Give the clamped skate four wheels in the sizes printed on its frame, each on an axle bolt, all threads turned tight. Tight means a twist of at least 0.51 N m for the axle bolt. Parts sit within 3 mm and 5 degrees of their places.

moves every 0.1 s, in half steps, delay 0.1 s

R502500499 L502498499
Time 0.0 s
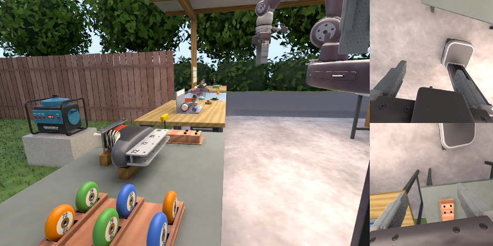C515 R591496499500600500486500401094e627394459 L551499302501600500514499599094e595399335

B504501499
B514504497
R498498501 B528507494
B542511490
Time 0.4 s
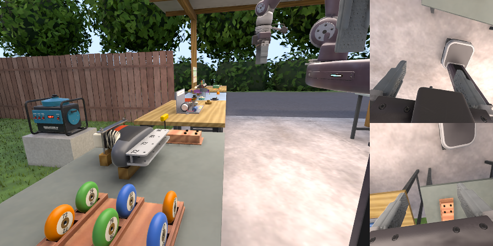C515 R590496499499600500486500401094e625394458 L549498302500600500515500599094e593399335

L484506501 B553514488
R485502500 B559515486
R496500499 B561515486
B559515486
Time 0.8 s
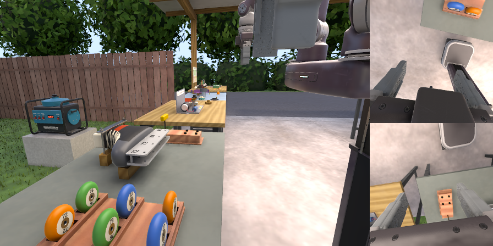C515 R568496498500600500482501402094e606394457 L520499303501600501518499598094e569399334

B554514488
B546512490
B533509492
B519505495
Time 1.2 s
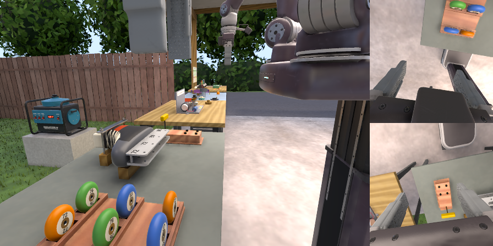C515 R550496498500600500479501402094e585394456 L495499305501600500521499598094e544399335

hold
hold
hold
hold
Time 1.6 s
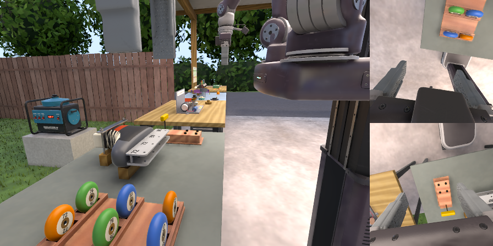C515 R549496498500600501478500402094e581394455 L493499305501600500522499598094e539399335

hold
hold
hold
hold
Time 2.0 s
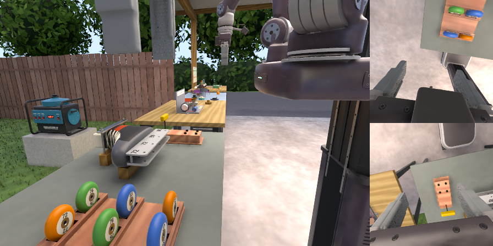C515 R548496499500600500478500402094e580394456 L492499305501600500522499598094e538399335

hold
hold
R480524498500496500460 L489518526500494500460
R457552496500488500460 L474540554500486500460
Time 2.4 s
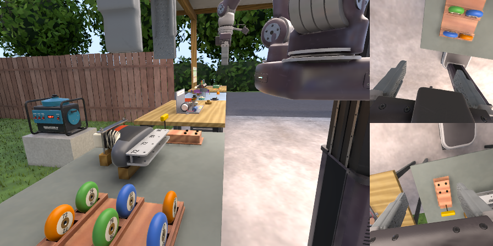C515 R548496499500600501479501402094e580394456 L492499306501600500522499598091e538399335

R436578494500468500460 L461558579500468500476
R425590495500450500478 L456566590501450502500
R423596494498436501500 L458572596501434502500
R426596491499428502500 L459574594501426502500
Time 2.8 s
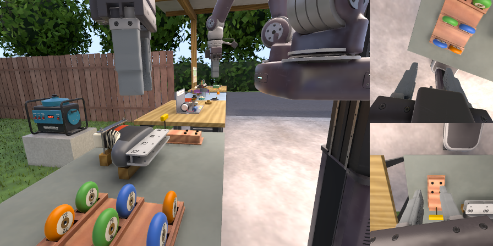C515 R534513497501600500504500400033e568399466 L484512322501600500495500600052e530403338

R428596490499426502500 L459576592502422501500
R428598490501424502500 L461578591503420503500
R429600492501424504500 L460580589501420504500
R431602492499424504500 L461584587501420502500
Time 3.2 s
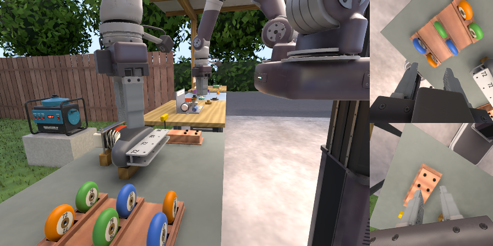C515 R519533495501600500554499416033e548413475 L475528341501600500442501582052e517411345

R435602492499424502500 L462588582502422501500
R439604491499426502500 L467592577503424503500
R445606491501434504500 L470600567501432504500
R452604494501446504500 L476600558501444504500
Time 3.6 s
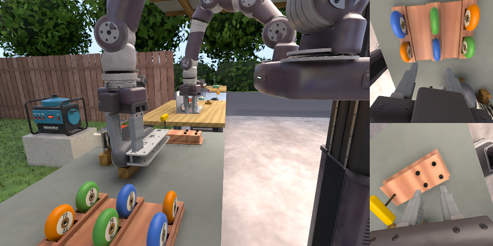C515 R505555494501600499589499455033e532431479 L468547357501600499408501539052e503426355

R467586495501468502500 L486586538503466503500
R484564496501484502500 L493566519502484501500
R497534497 L500536506501494502500
R501512498
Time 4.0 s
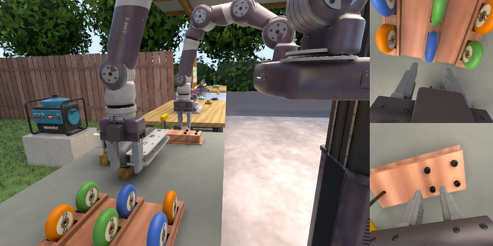C515 R499572493501600499597499474033e524449480 L464563364501600499402501519052e495441361

hold
hold
L499500498
hold
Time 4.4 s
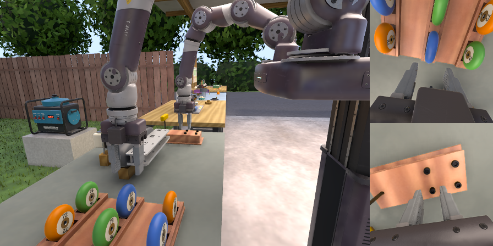C515 R499572493500600500597500474033e523450480 L465564364500600499402500519052e495443361

R502496499
hold
R502496499
hold
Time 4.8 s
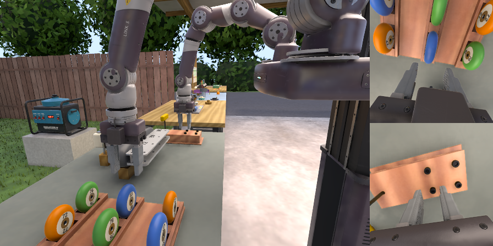C515 R499572493500600500597500474033e524450480 L464564364500600499402500519052e495443361

hold
hold
L507512494
R501500498 L511526488499502498500
R502514493 L511538488
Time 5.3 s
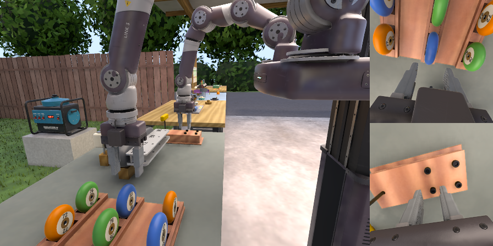C515 R499572493500600500597500474033e523450480 L465566363500600499402500519052e495444361

R503528489 L505542494
R504532493 L503538497
R503528497 L502528499
R502516499 L502514499
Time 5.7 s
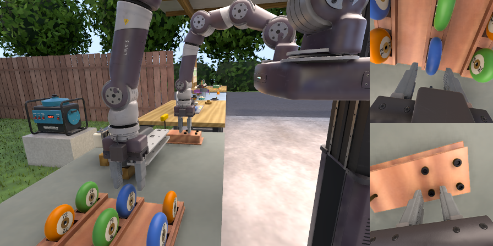C515 R499578492500600500597500475033e522454480 L466574362501600499402501519052e492451360

R502504499501500502467 L502502501502500499460
L502498499502500499460
L502498499500500500460
L502498499500500500490
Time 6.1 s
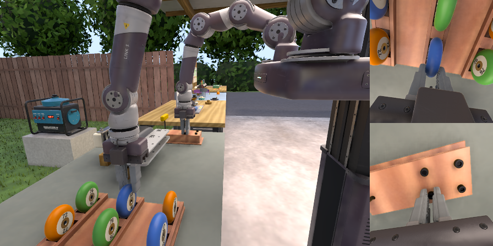C515 R499579492500600500597500474012e522456480 L466575362501600500402501519023e492453360

R502494499 L502496499500500500490
R502474499 L502480499500500500490
R502448499 L502460499
R502430499 L504448501
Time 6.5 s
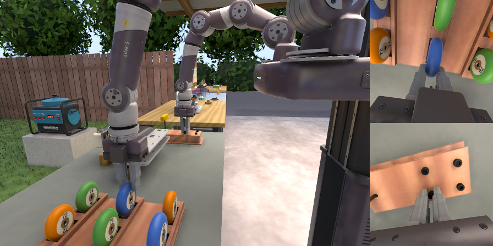C515 R499576492500600500597500474012e522454480 L466573362501600500402501519023e492451360

R501424496499494498500 L510446505501502502500
R492416481499470498500 L530452531501510510500
R481408464499442498500 L551462560504518520500
R469418445498414501500 L562484575506522534500
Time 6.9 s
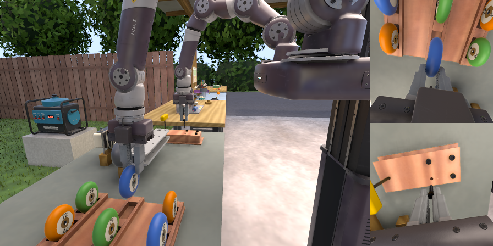C515 R498559489500600500599500488012e526441477 L470563367496600500403496524023e496441362

R460434429498394501500 L559502578511524545500
R454454416498386501500 L555512579515524550500
R448466409500386500500e490492466 L550514583519526551500e527546561
R444482406498390501500e473502439 L548516582523526549500e523568562
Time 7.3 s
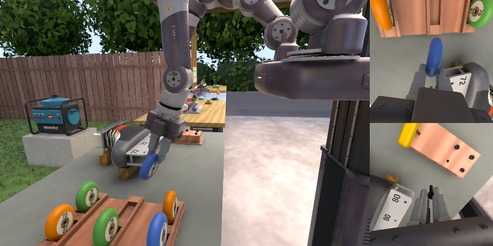C515 R489547475500600500581500558012e526431465 L481563383466593511415465538023e503438374

R447494407500400500500e479504467 L546516584527528548500e523586562
R458506425498430501500 L544514585528528546500
R473518445498462501500 L546516584530528543500
R485514471498484501500 L545514587534530542500
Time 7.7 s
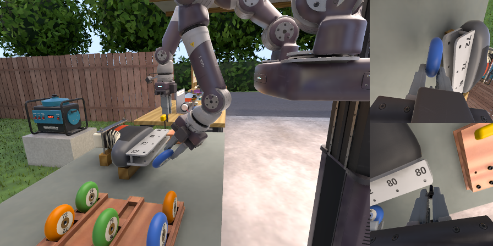C515 R480547458500600500534500594012e521432454 L490566400442574535440433543023e508454387

L544512589536530542500
R501500498 L542510590537530539500
L540508590538530537500
L536506592541530533500
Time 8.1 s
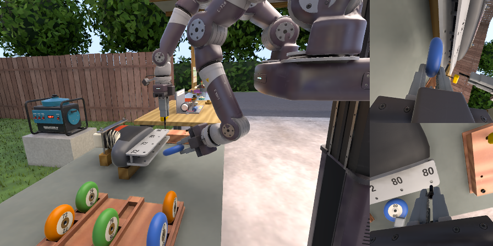C515 R478548456500600499530501595012e520434452 L498569419435544563471410533023e517476397

L531504595543528531500
L525500603541528525500
L516496610535526521500
L503494593523518514500
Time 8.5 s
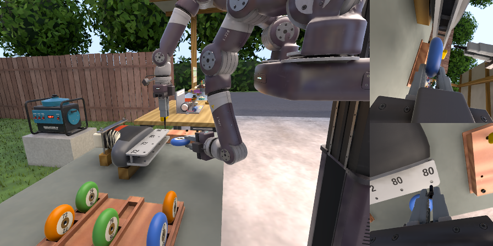C515 R478548456500600499530500595012e520434452 L503570440444510582494400508023e526495402

L495492566511510507500
L493494533
hold
L500498500
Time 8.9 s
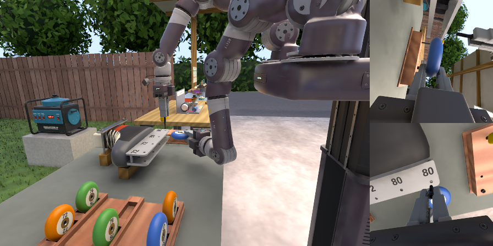C515 R478548456500600499530501595012e520434452 L502569452449501586499400501023e529500405

hold
hold
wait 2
R503498497 L503498497
hold
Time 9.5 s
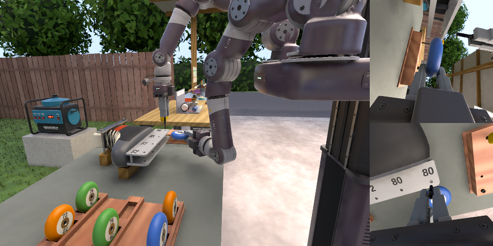C515 R478548456500600499530501595012e520434452 L502569452449501586499400501023e529499405

L501498498
hold
hold
L480500504502494499500
L461500510502488501500
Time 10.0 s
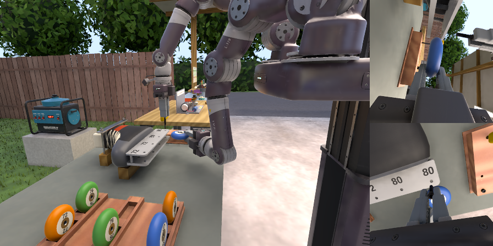C515 R478548456500600499530501595012e520434452 L502569452449501586499400501023e529499405

L449500511502484501500
L448498509500486500500
L459498508500490500500
L468498505500492500500
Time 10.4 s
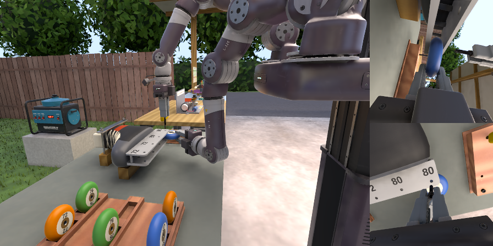C515 R478548456500600499530501595012e520434452 L491569454441500581500400500023e528501405

L476498503
L480498502499496498500
L488498502
hold
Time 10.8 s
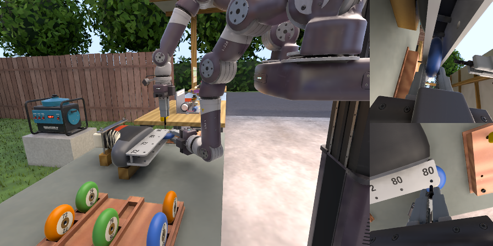C515 R479548456500600499530501595012e520434452 L486569455438500579499400500023e526500405

hold
hold
L502500499500500500519
hold
hold
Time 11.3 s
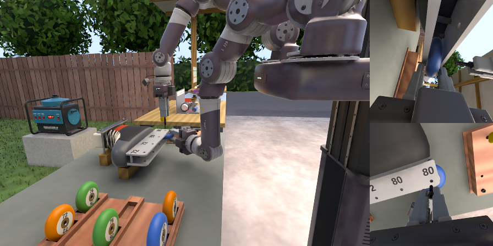C515 R479548456500600499530501595012e520434452 L486569455438500579499400500041e526500405

hold
R500504500 L511498488
R500514500502500501500 L524498470
R500522500 L533498457
R499522498 L533498457
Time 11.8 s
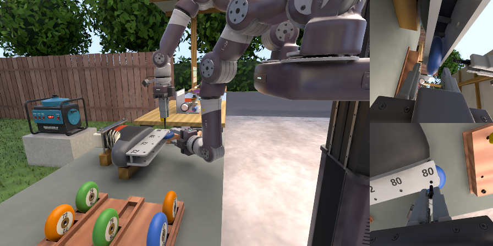C515 R478550456500600500530500595012e519435452 L488569453438501579499400500042e526500404

R500520500 L524498470
R502518499 L512498484
R502516499 L505498494
R501514498
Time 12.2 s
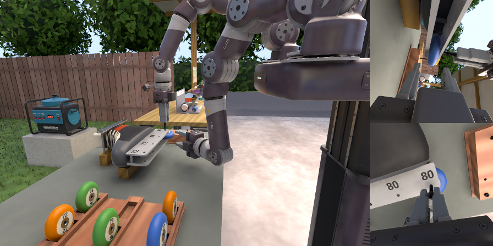C515 R478554456500600500530500595012e517439452 L493569447438501579499400500042e527500403

R501510498
hold
hold
R502498499
